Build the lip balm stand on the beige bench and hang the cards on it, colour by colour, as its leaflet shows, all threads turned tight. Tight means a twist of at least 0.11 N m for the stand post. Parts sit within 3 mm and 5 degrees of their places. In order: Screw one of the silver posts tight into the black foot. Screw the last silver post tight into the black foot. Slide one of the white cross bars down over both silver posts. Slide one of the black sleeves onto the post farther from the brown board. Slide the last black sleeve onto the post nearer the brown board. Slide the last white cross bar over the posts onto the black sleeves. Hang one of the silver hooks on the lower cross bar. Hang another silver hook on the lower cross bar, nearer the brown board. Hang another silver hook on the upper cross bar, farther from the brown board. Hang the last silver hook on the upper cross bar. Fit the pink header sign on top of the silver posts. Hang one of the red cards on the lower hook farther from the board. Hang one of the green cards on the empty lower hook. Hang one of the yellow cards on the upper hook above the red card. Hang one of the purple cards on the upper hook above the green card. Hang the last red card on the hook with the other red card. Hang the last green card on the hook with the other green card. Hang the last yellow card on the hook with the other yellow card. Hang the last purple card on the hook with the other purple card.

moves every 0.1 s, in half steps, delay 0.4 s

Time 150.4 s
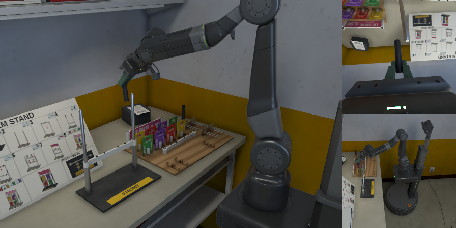C522 R458589539445574538442499419018e565513475

R457472415504518504500
R457474415504520504500
R459476415504522504500
R461478419504522504500
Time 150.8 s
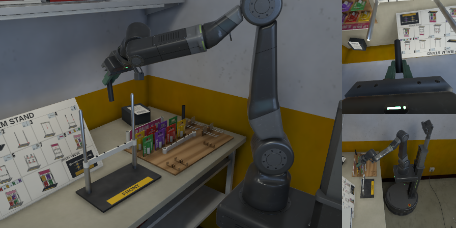C522 R448583520448573545435500424018e563513470

R464482423504522504500
R474488439504520504500
R481490455504516502500
R491492476502510500500
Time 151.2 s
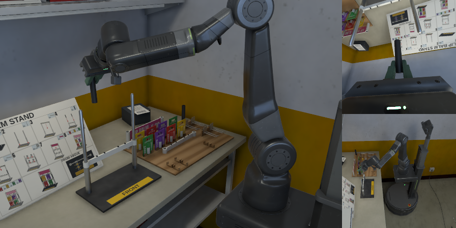C522 R438577501454570555423500436018e555515466

R496496490
R502498498500502502500
hold
hold
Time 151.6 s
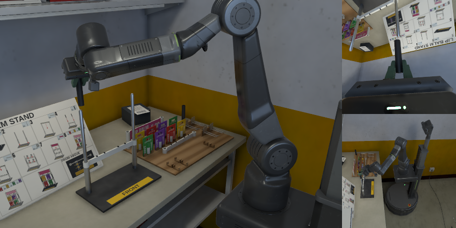C522 R432575488461567563415500447018e545519460

hold
hold
hold
R504500504
